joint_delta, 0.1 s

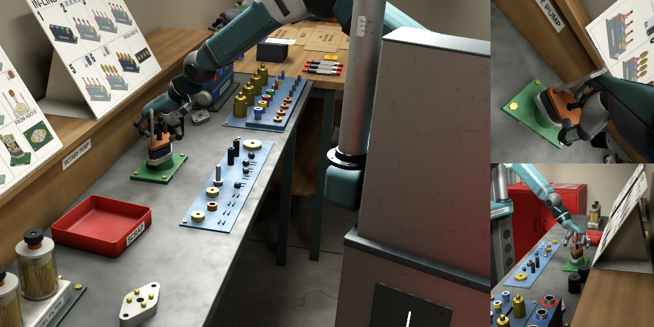R joints -90 55 74 12 -19, 56 714 877, 20 5 -98, -27 96 0, 31, tips 15 16 109, 16 78 108, 6 46 62. Torso joints 637. Base. Camera -1028 -186 1472, 78 47 -42, 53 -85 3

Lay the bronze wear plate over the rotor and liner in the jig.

R500499501499500485t500505499i500495499m500500500 B500500500
